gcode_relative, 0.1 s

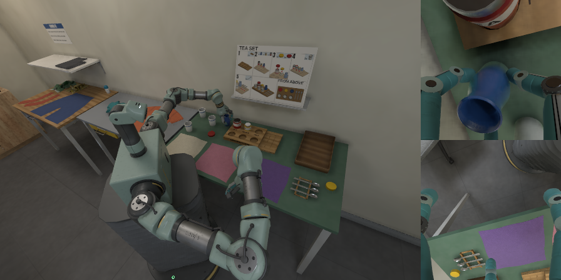R 410 -190 197, 0 0 -100, 0 100 0, 142, tips 0 -82 147, 71 41 147, -71 41 147. L 509 559 39, 26 1 -97, -43 -89 -13, 46, tips 0 31 146, 27 -15 146, -27 -15 146. Base. Camera 271 -587 892, 6 75 -66, 97 -19 -13

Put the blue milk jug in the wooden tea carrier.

T2 G91 G1 X0.3 Y-0.1 Z9.0 A0.0 B0.0 C0.0 S31.0
